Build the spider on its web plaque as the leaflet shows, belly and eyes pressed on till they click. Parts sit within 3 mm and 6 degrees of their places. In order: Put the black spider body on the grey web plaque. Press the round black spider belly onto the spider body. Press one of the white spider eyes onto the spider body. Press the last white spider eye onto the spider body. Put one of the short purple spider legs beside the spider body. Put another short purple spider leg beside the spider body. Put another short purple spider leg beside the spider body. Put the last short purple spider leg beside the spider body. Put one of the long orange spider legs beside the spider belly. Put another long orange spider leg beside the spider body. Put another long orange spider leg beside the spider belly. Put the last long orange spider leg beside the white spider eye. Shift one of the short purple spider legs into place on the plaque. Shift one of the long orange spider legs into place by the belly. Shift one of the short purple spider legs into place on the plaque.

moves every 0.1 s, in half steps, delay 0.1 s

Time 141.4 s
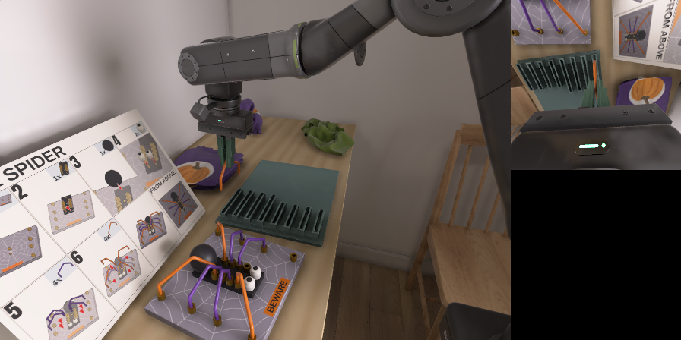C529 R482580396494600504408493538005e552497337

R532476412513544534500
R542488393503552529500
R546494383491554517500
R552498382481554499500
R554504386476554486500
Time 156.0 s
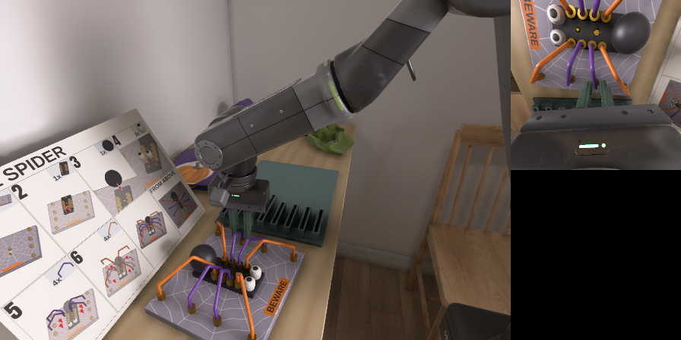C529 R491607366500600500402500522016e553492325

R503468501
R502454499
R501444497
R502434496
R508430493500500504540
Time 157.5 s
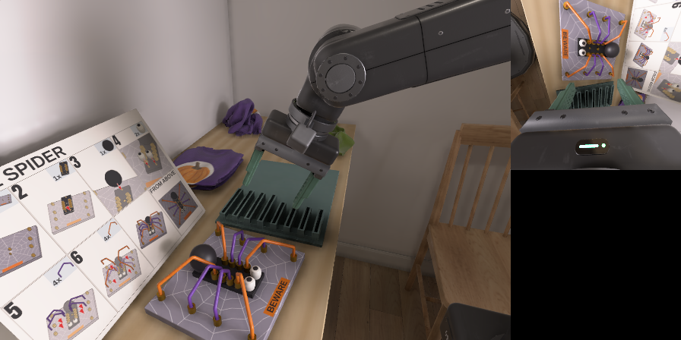C529 R506570350462592512410460520080e602475306

hold
hold
hold
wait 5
R493498504503496498500
R484500512507494496500
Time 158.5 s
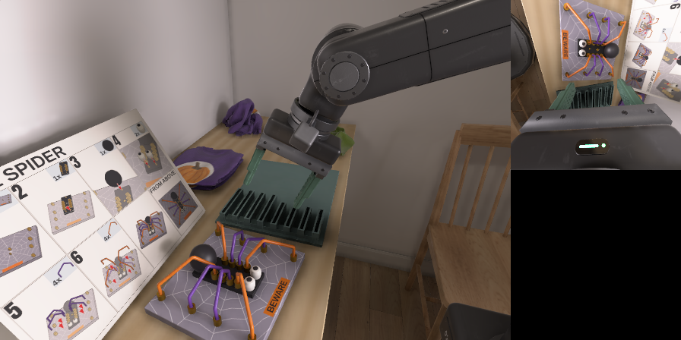C529 R506570350462592512410461519080e602475306

R465512527512486493500
R444528544518478487460
R424550560526472481460
R415562570529468474460
R417562569530468469460
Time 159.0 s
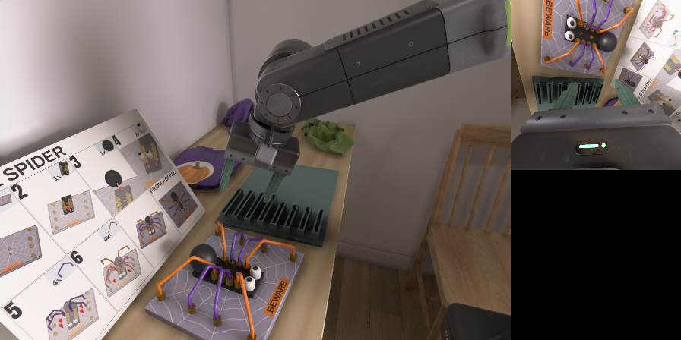C529 R489580363473594523404474492050e576480313

R428556563531472466476
R450540545525480472500
R470522529517488481500
R489506513510496490500
hold
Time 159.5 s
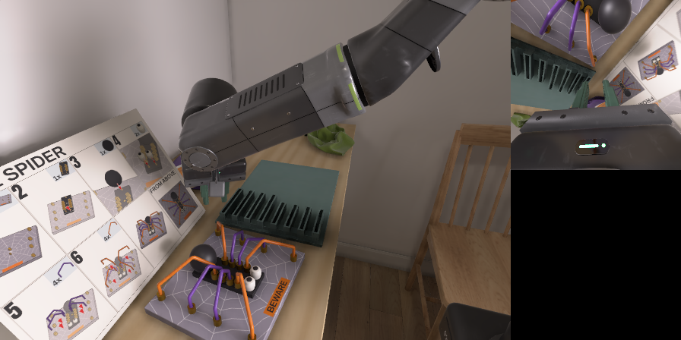C529 R477590374489592537404499474026e556489318

hold
hold
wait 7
R502506499
R502512499
R502522499
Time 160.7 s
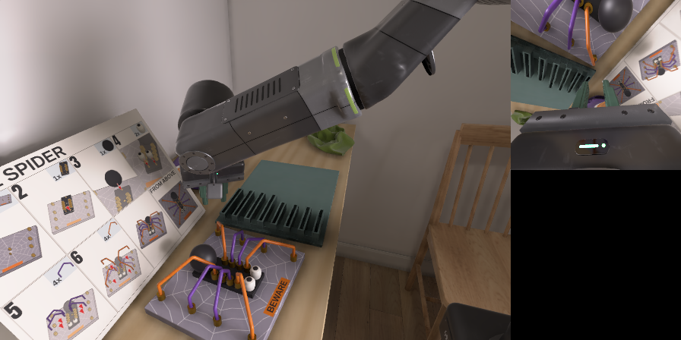C529 R477591374490592538403500474026e554490318

R503530501
R503536501498498501500
R503536501
R502536499
R502536499
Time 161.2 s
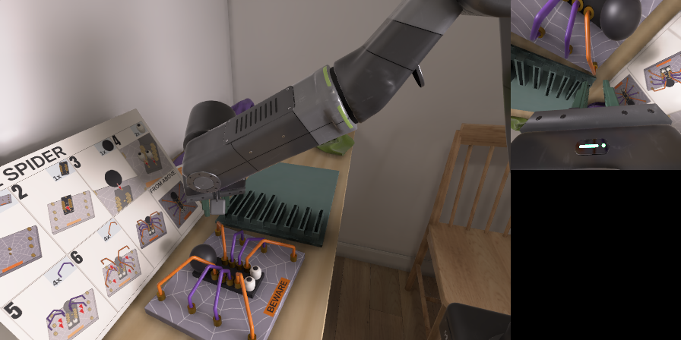C529 R477600374490592537404500473026e550493320

R502532499
R502526499
R502516499
R502508499
R502502499
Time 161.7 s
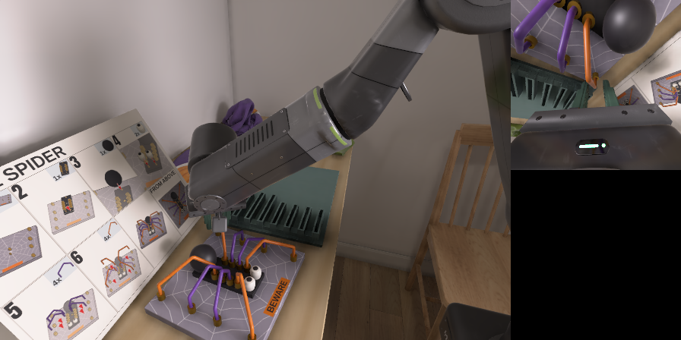C529 R477607374490592537404500473026e547495321

hold
R500498500501500502474
hold
R502498499
hold
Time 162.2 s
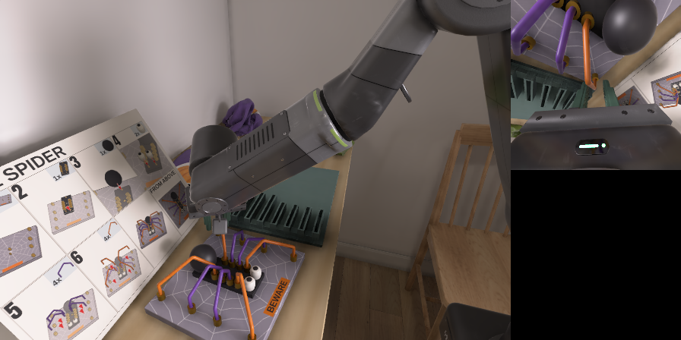C529 R477607374489592537404499473026e547495321

hold
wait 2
R502500499
R502502499
hold
hold
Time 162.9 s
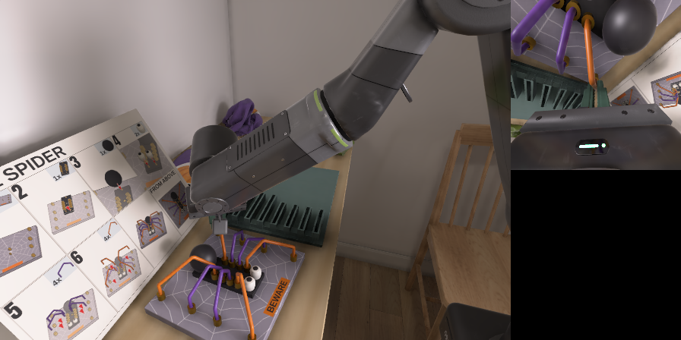C529 R477607374489592537404499473005e547495321

hold
R502498499
hold
hold
hold
hold
R502498499500500500511
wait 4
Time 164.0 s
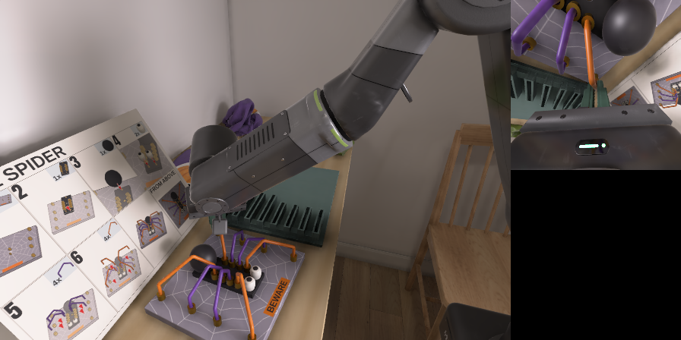C529 R477607374489592537404499473009e547495320

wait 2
R501496502
R503488501
R503478501
R502464499
R502450499
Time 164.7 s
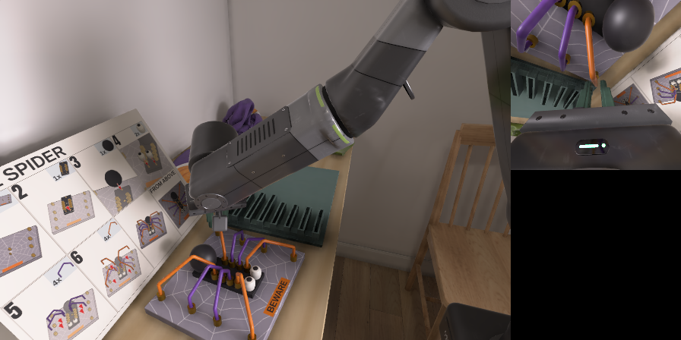C529 R477605374489592537404499473016e548494320

R502442487496502505500
R502444467486506512500
R502452436478512522510
R507468399469518527500
R511484371466524524500
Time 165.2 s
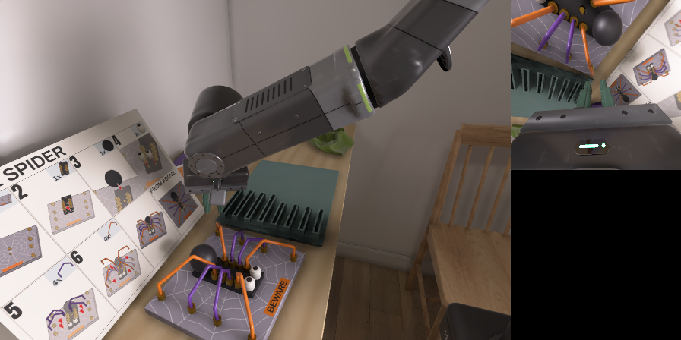C529 R477591367482594530403488478016e559488316

R514496360466530513500
R518504363469534495500
R523508371472532475500
R521508393477526467500
R516506428483518471500
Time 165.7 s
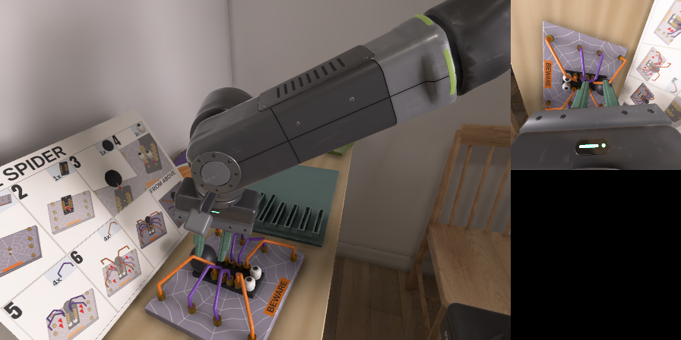C529 R481590332484598508402483511026e566483307

R512504461490512478500
R507502484
R502500496498500497500
hold
R503500501
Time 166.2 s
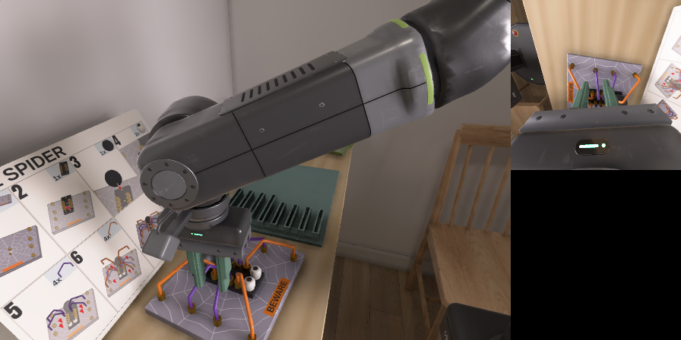C529 R483591321500600500402500521026e562485304

hold
hold
R503500501
hold
hold
hold
R503498501
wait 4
R503506501
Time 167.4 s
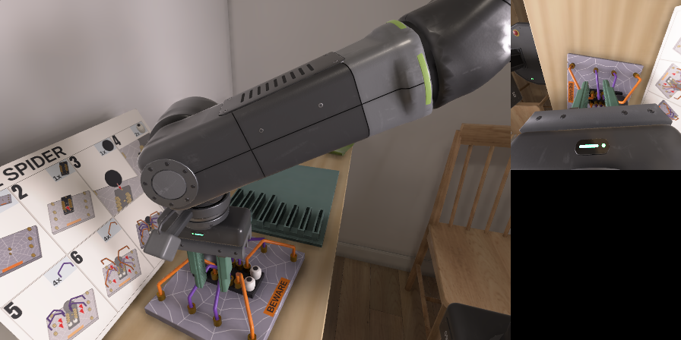C529 R484591321500600500402500520026e562485305

R503516501500502500500
R500528500
R500536500
R502540499
R502540499
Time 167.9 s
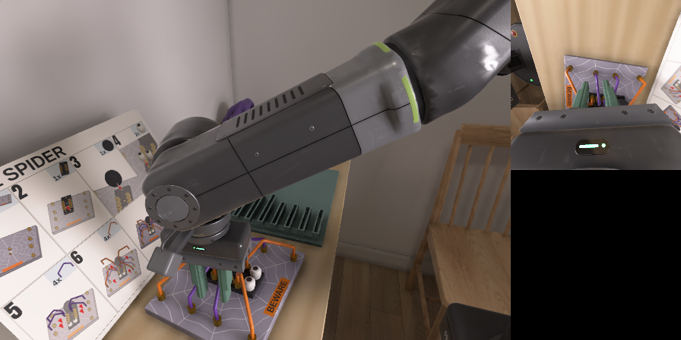C529 R483598321500600500402500521026e558487305

R503538501
R503532501
R503520501
R502510499
R502504499
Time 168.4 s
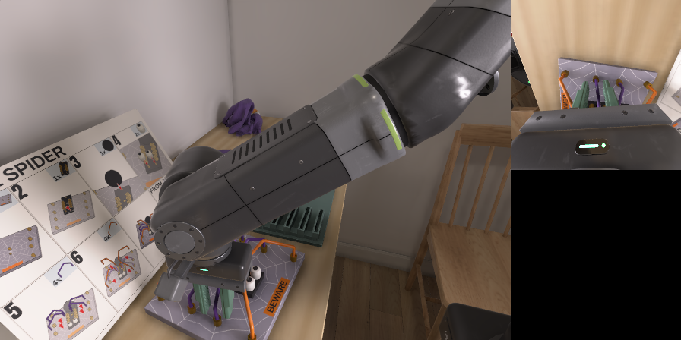C529 R483607321500600500402500521026e553490305

hold
hold
R501498502500500500474
hold
hold
hold
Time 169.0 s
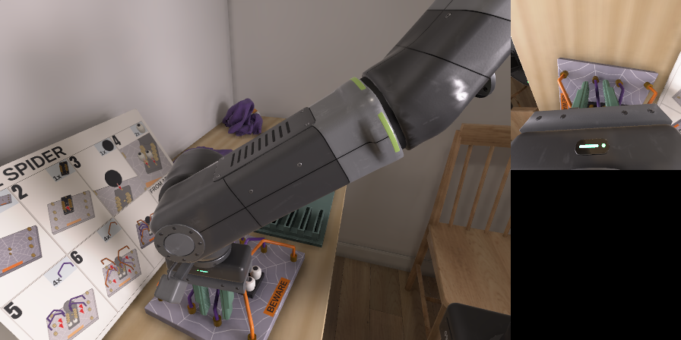C529 R483607321500600500402500521026e553490305

hold
hold
hold
R503500501
R503502501
hold
hold
R503498501
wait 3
R502498499500500500511
hold
hold
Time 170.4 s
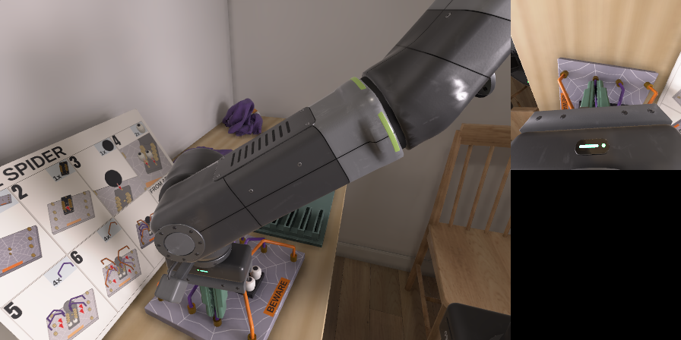C529 R483607321500600500402500521005e553490305

hold
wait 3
R503496501
R503490501
R503478501
R502466499
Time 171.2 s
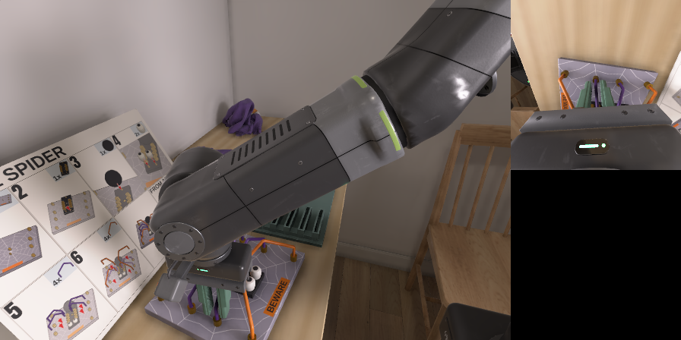C529 R484606321500600500402500521016e554489305

R502454499
R501442502
R504432502
R509430508500500504540
R519438521503500510540
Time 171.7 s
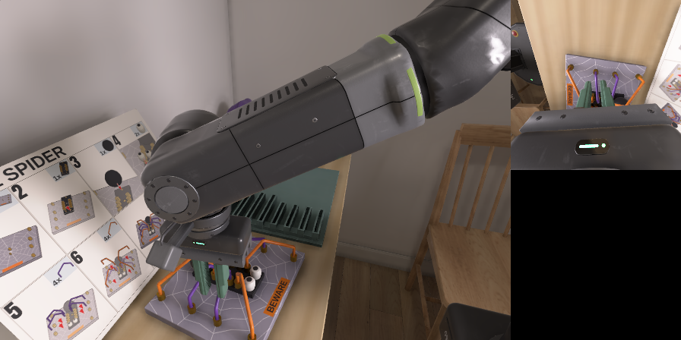C529 R484593322500600500402500521016e561486305

R531446538505500513540
R544454556508500521540
R555460568508500526540
R559460570509500527526
R556462569509500527500
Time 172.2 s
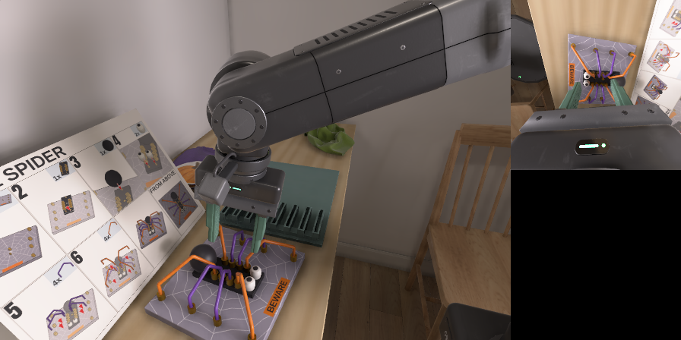C529 R494578335482598505404481521066e586477307

R554466566511500526500
R545472555509500523500
R531480538506500515500
R517488522504500507500
R508494509
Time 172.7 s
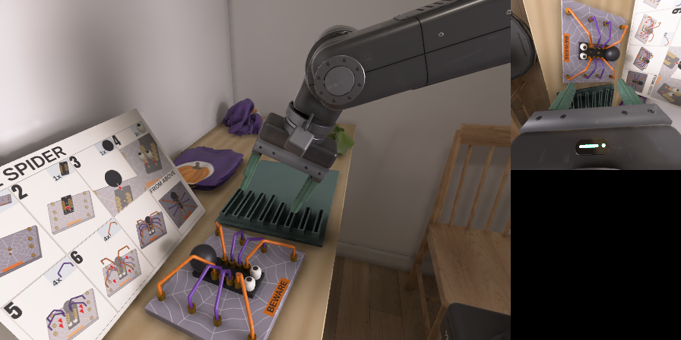C529 R505571349463592512410462519080e601475306

hold
hold
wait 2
R499500498
hold
hold
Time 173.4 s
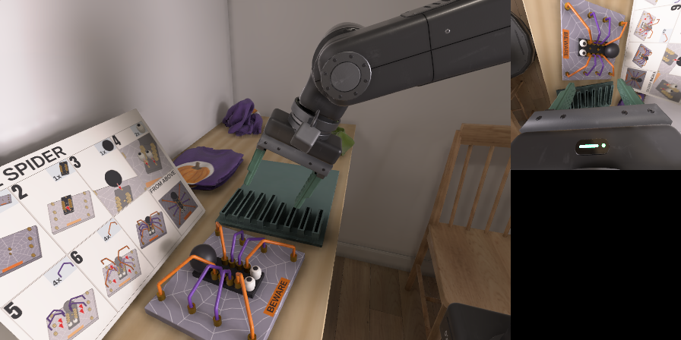C529 R506570350463592512410461518080e602475306

R500500500
hold
hold
hold
hold
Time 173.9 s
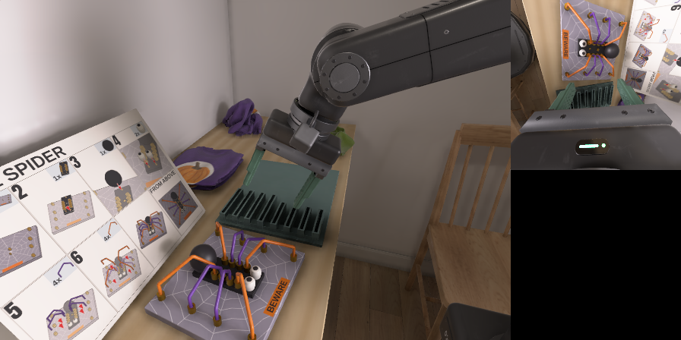C529 R506570350463592512410461518080e602475306

hold
hold
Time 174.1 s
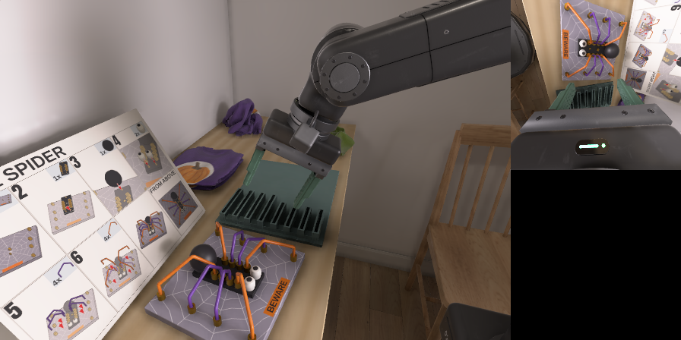C529 R506570350463592512410461518080e602475306

hold
hold
hold
hold
hold
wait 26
done
